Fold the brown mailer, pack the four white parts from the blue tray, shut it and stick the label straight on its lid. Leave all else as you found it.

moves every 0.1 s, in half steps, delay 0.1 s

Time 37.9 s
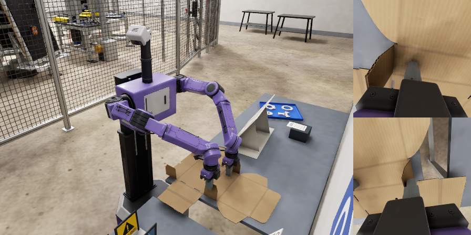C528 R541727481503600504438505422000e463641495 L572740520500600500438500422000e556645592

R533552540513500490500e517540506
R528560532513500490500e513544506 L500512500500500500500
R518556520e508544501
R511548511507500495500e506538501
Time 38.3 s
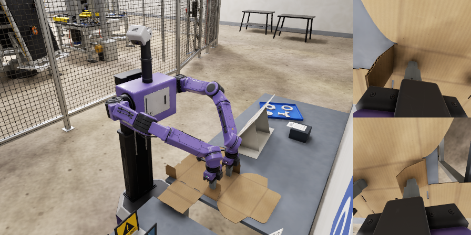C528 R547733488508599511438514422000e466647497 L572740520500600500438500422000e556645592

R504532502e504522501
Re498510500
hold
hold
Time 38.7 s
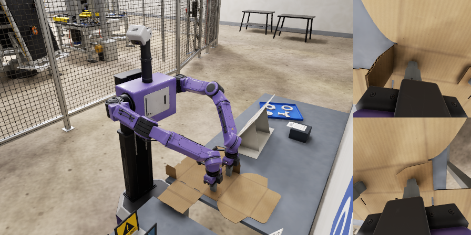C528 R548738490511599513439517423000e467651497 L572740520500600500438500422000e556645592

hold
hold
R490482485493500505500 L500468500
R480452469489500511500 L500424500
R468422454484500514500 L500380500e506424529
